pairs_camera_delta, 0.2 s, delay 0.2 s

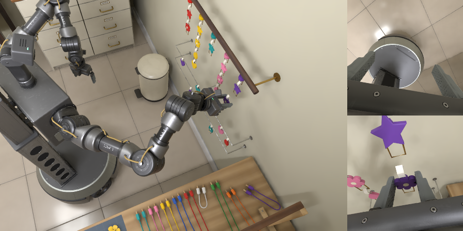R 225 -63 1163, 79 -8 61, 40 82 -41, 37. L -523 -223 1614, -4 47 88, 93 34 -14, 110. Base. Camera 2085, 4 -47 -88

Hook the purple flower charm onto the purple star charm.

R: position x=+15 y=-9 z=-3 rotation rx=-0.1 ry=+0.0 rz=+0.1 grip=-1 | L: position x=+0 y=+0 z=+0 | base forward=+0 left=+0 turn_left=+0.0
